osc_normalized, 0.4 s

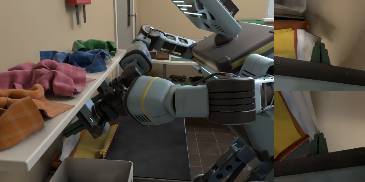R 649 8 115, 81 -20 -55, 53 -13 84, 2. L 701 217 113, 81 -20 -55, 53 -13 83, 2. Base. Camera 561 925 498, -10 -93 -34, -99 11 -1

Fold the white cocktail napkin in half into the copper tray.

[-0.070, 0.017, -0.021, 0.011, 0.034, 0.002, 1.00, -0.073, 0.015, -0.017, 0.008, 0.039, -0.001, 1.00, 0.000, 0.000, 0.000]
